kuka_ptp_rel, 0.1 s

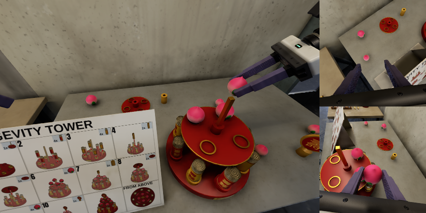R joints 68 61 -41 92 -66 90 -46, 488 -241 254, 13 68 -72, 98 -19 1, 53. L joints 95 92 -58 118 -76 96 10, 390 397 290, 43 -15 -89, -34 -94 0, 71. Torso joints 318. Base. Head 0 44. Camera 152 0 490, 72 0 -69, 0 -100 0

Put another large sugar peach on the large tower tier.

R: PTP_REL {A1 -0.51, A2 2.90, A3 1.48, A4 3.92, A5 2.54, A6 0.12, A7 1.59}
R: GRIP(42.9)
